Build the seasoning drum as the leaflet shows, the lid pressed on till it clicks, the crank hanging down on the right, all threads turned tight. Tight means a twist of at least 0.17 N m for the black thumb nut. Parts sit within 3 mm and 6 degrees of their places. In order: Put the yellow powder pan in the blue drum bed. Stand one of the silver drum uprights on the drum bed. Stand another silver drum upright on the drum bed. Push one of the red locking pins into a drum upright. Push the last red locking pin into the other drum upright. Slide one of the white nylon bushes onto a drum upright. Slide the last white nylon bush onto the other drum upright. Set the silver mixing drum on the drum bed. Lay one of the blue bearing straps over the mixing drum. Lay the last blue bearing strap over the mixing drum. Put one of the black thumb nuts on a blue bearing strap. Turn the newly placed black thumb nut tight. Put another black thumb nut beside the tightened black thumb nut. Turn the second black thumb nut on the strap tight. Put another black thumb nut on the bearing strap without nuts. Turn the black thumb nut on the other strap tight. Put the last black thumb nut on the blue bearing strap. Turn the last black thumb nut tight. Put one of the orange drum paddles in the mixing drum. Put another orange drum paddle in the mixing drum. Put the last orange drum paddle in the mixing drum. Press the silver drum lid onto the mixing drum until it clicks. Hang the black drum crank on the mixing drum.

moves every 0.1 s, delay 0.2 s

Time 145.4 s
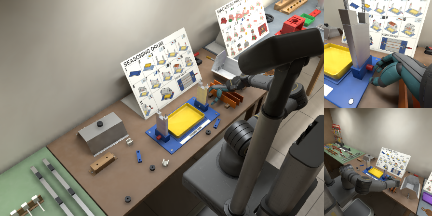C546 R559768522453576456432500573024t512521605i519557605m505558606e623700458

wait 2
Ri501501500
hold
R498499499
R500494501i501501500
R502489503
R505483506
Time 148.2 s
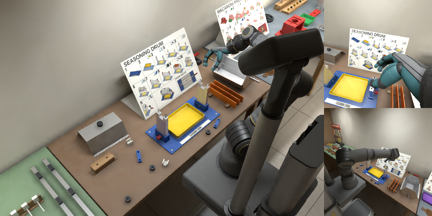C546 R550705514456581460447513584036t512515605i520563606m505564606e607663438

R440464448497512487500e477487463
R439474444498513486500e486493469
R438486439499514485500e489496473
R439497437500515485500e490497478
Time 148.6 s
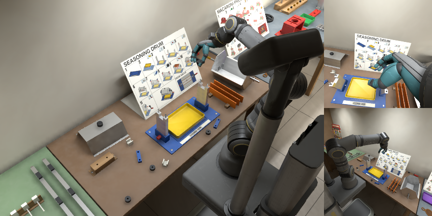C546 R533690500463585462460522589036t512515605i520563606m505564606e595654425

R442511435501516485500
R446522435503516485500
R452535436504516485500
R457544438505516486500
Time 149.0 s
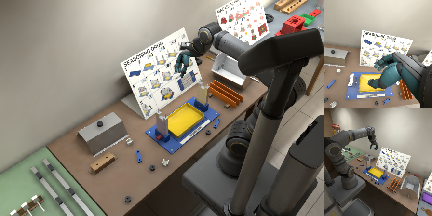C546 R515689481471590468479527594036t512515605i520563606m505564606e591653418

R465553441506515487500
R472560444506515487500
R480566447507514488500
R486570450507514489500
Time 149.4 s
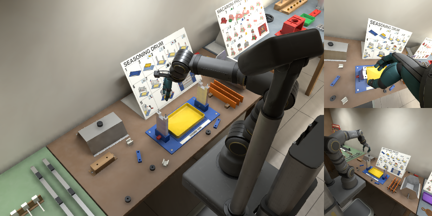C546 R502703462481595477499523597036t512515605i520563606m505564606e586652415

R494573453508513490500
R500575457508512491500
R506577461508511492500
R509577465508509493500
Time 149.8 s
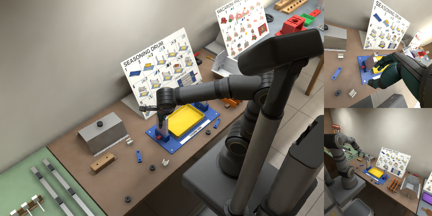C546 R498725447491599487516515598036t512515605i520563606m505564606e576650416

R511575471507508495500
R511570479506507496500
R507560488505505497500
R503548496
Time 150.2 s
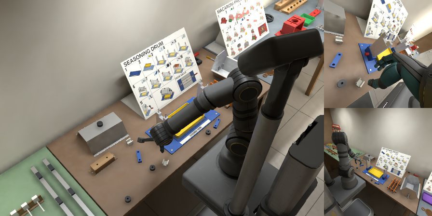C546 R501748437498600496526504596036t512515605i520563606m505564606e560650422

R500532500502502499500
R499519502
hold
R500504501
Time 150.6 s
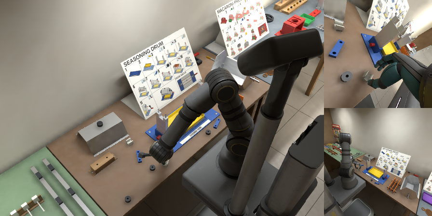C546 R502763435500600500530500595036t512515605i520563606m505564606e544655426

hold
hold
hold
hold
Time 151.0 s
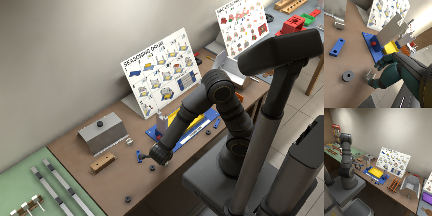C546 R502765435500600500530500595036t512515605i520563606m505564606e542656427

hold
R501499502
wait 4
R501509501e494503497
R501517501e487507499
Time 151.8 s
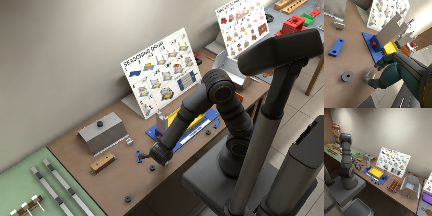C546 R502764435500600500530500595036t512515605i520563606m505564606e542656427

R501523501
R501522501
R501516501
hold
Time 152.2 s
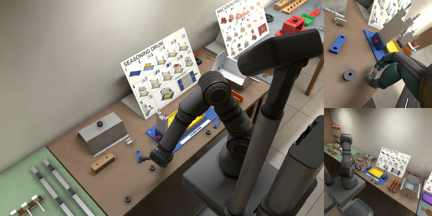C546 R502769435500600500530500595036t512515605i520563606m505564606e539658426

hold
hold
hold
Rt500504500i500497500m500497500
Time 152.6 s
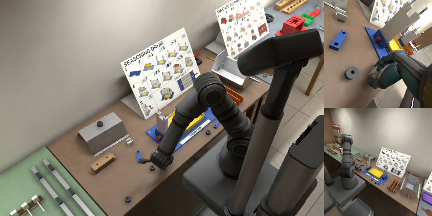C546 R502772435500600500530500595036t512515605i520563606m505564606e536660427

Rt500506500i500494500m500494500
Rt500506500
Rt500505500i500494500m500494500
Rt500505500i500494500m500494500
Rt500504500i500494500m500494500
Rt501500500i500499500m500499500
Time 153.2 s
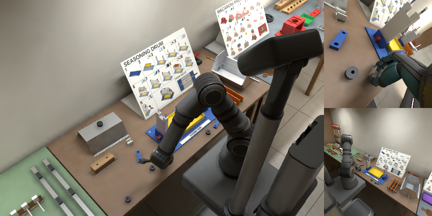C546 R502772435500600500530500595024t512521605i520557606m505558606e536660427

Rt501508498i499496499m500497498
Rt502516495i499493497m500493496
Rt502521493i499490497m500491496
R500498501
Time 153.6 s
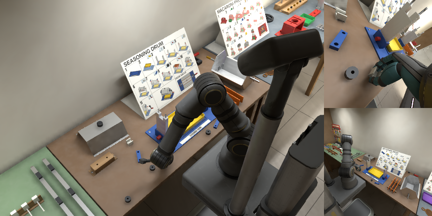C546 R502772435500600500530500595020t513522605i520554606m505555606e536660427

R500487501t501520493i498489496m500490496
R499472501499501501500
R499453503499504501500m499490496
R499438507500508501500
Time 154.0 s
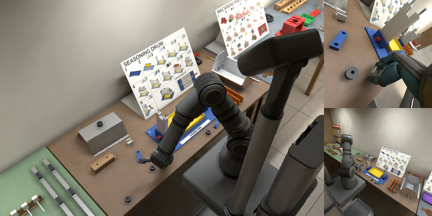C546 R502772435500600500530500595018t513524604i520554605m506554605e536659427

R499427514500513500500
R499422522500516500500
R499422532499519499500
R498426542499520499500
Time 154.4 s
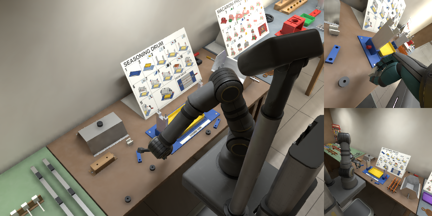C546 R502755437499600500536500593018t512524604i519553605m505554605e549653425

R497434553500521499500
R496445562500521499500
R495467566500519500500
R496489564500517500500
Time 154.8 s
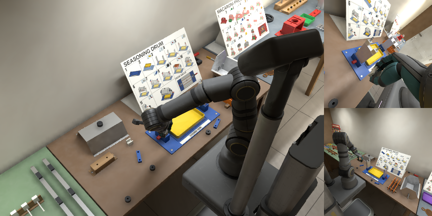C546 R501733447499600499554501584018t512524604i519553605m505554605e560651423

R497511550500513500500
R498523533501509500500
R499522518501506500500
R500516509
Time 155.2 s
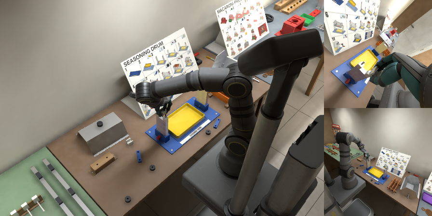C546 R499726466499600499569501572018t512524604i519553605m505554605e555652428

R500508504
hold
hold
hold
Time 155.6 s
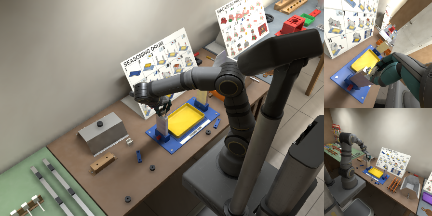C546 R499731471499600500573501569018t512524604i519553605m505554605e551653431

hold
R500500500502500501500
R500501500507500502500
R500502499509500502500
R500504499508500501500
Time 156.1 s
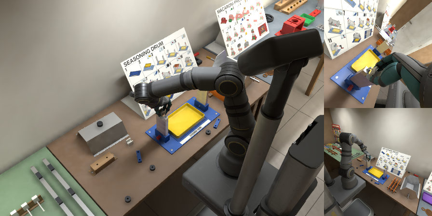C546 R499732471499600501573500569018t512524604i519553605m505554605e551653431

R500506499505500501500
R500507500504500500500
R501506500502500499500
R501505499501500496500
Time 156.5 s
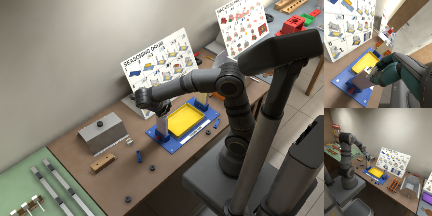C546 R499733470498600509573496568018t512524604i519553605m505554605e551653430

R499506499500501492500t503520493i499490497
R498508499500501489500
R497509500499501489500
R500499501500500502500
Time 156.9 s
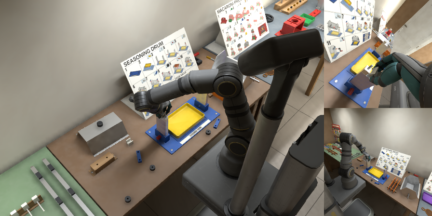C546 R499734470502599511573491568018t513523604i519553605m505554605e550654431

hold
hold
hold
hold
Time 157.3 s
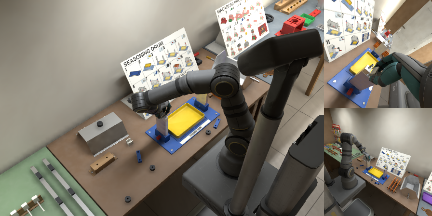C546 R499734470503599511573490568018t514524604i520554605m505554605e548654431

Rt500520493i499489497m500491497
R501499501
R501496501
R501493501
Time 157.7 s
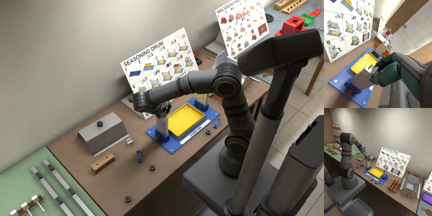C546 R499734470502599511573491568018t513524604i520554605m506554605e549654431

R500492501
hold
R500496501
hold
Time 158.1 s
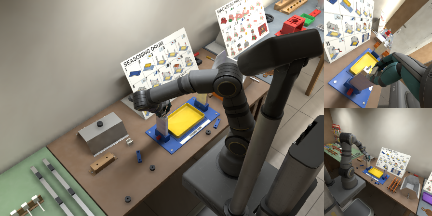C546 R499732470502599511573491568018t512524604i520554606m506554606e550654431

hold
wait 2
R500500502497500499500
R500501503488502495500
R499502505481503493500
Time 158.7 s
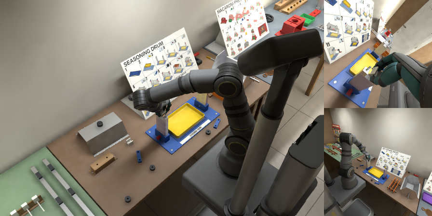C546 R499732470502599511573491568018t512524604i520554606m506554606e550654430

R499504504484503493500
R499506503
R500507501497500498500
R500506500500500499500t503520494m499489496
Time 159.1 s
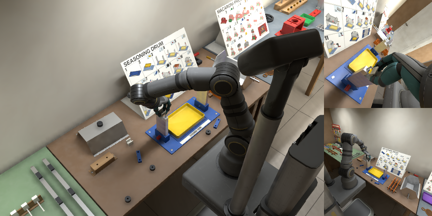C546 R499732471507600497574497567018t512524604i520554606m506554606e547655433

R501505500501500498500
R500504499501500494500
R499505500500501490500
R497507500500501489500
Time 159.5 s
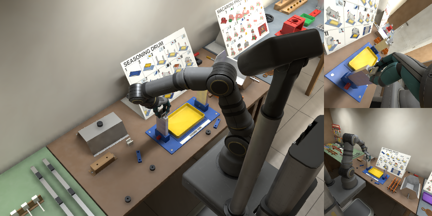C546 R499734470510599495574496567018t513524604i520554606m506554606e546656434

R498508500
R499508501500500495500
R501505502
R502503503499500500500
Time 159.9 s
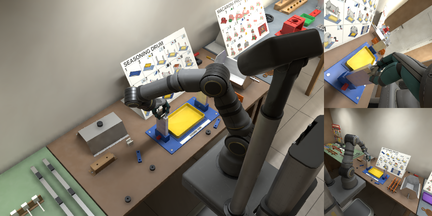C546 R499736470519598495574489566018t513523605i520554606m506554606e541659436

R503502503496500505500
R503503503492500508500
R502504502491500509500
R501505502493500508500
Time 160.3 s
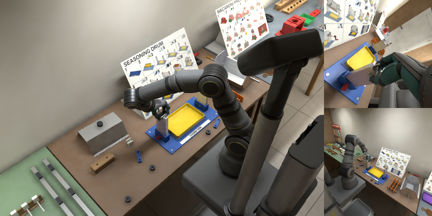C546 R499737470520598494574489566018t513523605i520554606m506554606e540659437

hold
hold
R500501501499500501500
hold
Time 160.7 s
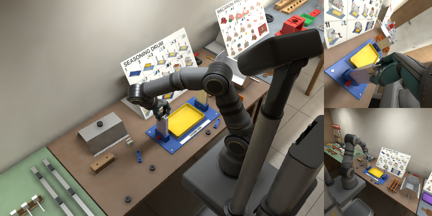C546 R499739471512598486575500567018t513523605i520554606m506554606e543657437

hold
Rt502520493i499491497m499491496
Rt501510498i499495499m499496499
Rt500499500i499500500m501500500
Ri500501500m500501500
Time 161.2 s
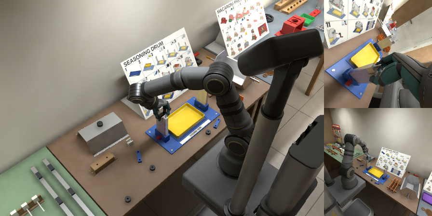C546 R499739471511598485575502567018t513523605i520554606m506554606e544657437

Rt500499500i500502500m500501500
Rt500498500i500502500m500502500
Rt500497500i500503500m500503500
Rt500494500i500506500m500507500
Rt500497500m500505500
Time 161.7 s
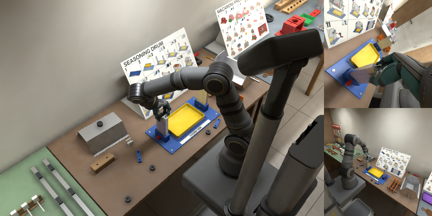C546 R499739471511598485575502567023t513521605i520556606m506556606e543657437

hold
hold
hold
hold
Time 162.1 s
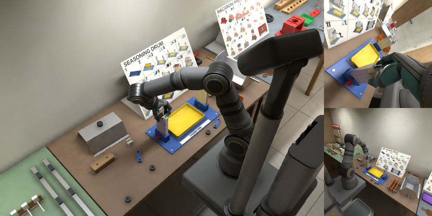C546 R499739471511598485575502567032t513517605i520562606m506562606e543657437

R501499501
R501498501
R501494501
R501488501
R500483500
R500479500
R500481500
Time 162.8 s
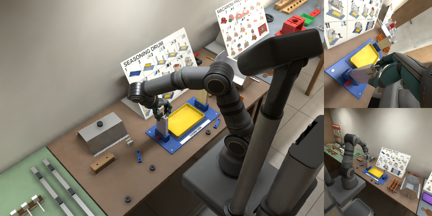C546 R499737471511598485575502567032t513517605i520562606m506562606e544657437

hold
hold
hold
hold
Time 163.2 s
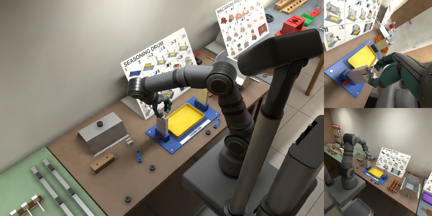C546 R499732471511598485575502567032t513517605i520562606m506562606e546656435

R500498501t500501500i500498500m500499500
R496489501t500498500i500502500m500502500
R490478499501500500500
R474473496502500501500
R457476492503500502500m500501499
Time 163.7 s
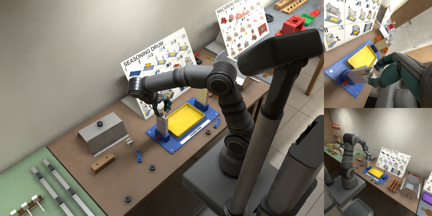C546 R499731471511598485575502567032t513517605i520561606m506562606e546656435

R442492489504501503500
R434511487505501504500
R436532487505501504500
R442549488506501505500
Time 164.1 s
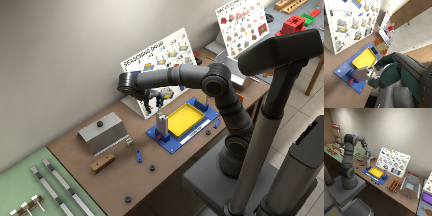C546 R488724469509599488575501567036t512515605i520564606m506564605e540659436

R454562490506501505500
R464570493506500505500
R476570495505500504500
R484567497504500504500e479530503
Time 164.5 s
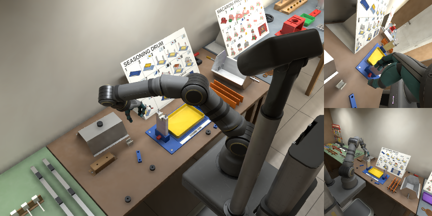C546 R470736465506600494576500566036t513515605i520564606m506564605e525671438

R491557498
R496546499502500503500
R499531500
R500518500
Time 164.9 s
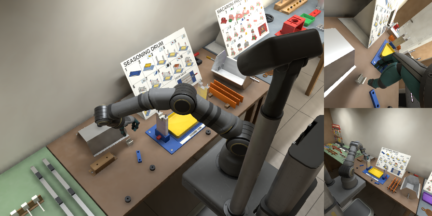C546 R463756464502600499576499565036t513515605i520564606m506564605e517681438

hold
R500503501
hold
hold
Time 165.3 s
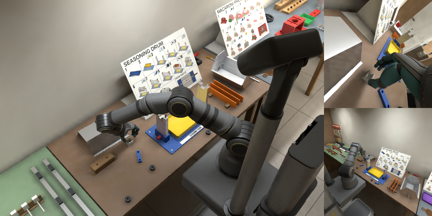C546 R462764464501600500576500565036t513515605i520564606m506564605e515684438

hold
R501509500
R501517500501500500500
R500524500
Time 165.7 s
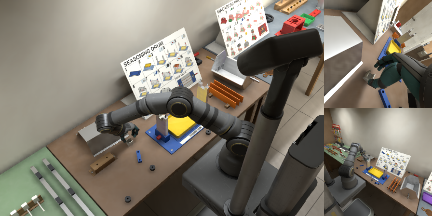C546 R462765464500600500576500565036t513515605i520564606m506564605e515684438

R500523500
R500516500500500501500
hold
R501503501
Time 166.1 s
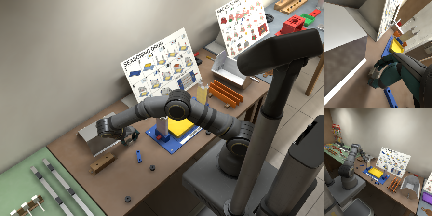C546 R462771464501600500576499565036t513515605i520564606m506564605e513687438

hold
Ri500500499
hold
Rt500504500i500496500m500498501
Rt500506500m500495500
Ri500496500
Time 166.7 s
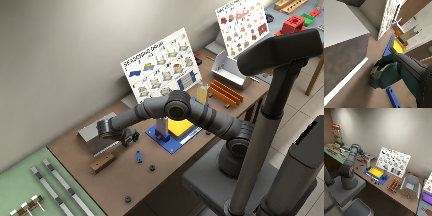C546 R462773464500600500576500565036t512515605i520564605m506564605e513688438

Rt500506500i500495500m500494500
Rt500505500i500495500m500495500
Rt500506500i500495500m500495500
Rt500506500i500495500m500495500
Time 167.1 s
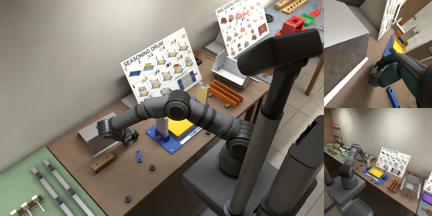C546 R462772464500600500576500566027t513519605i520559605m506559605e513688438

Rt500504499i500495500m500495500
Rt501507498i500498499m499498499
Rt501515496i499495498m499496498
Rt502523493i498492497m499493496
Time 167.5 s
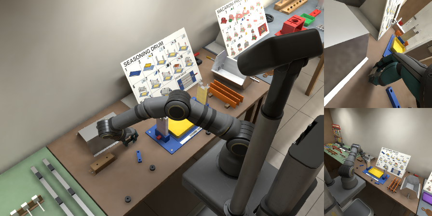C546 R462772464500600500576500565020t512521605i520554606m506554606e513688438

Rt502523492i498491497m500491496
R501498501i499490497m500490496
R501487501
R502473501t502521493
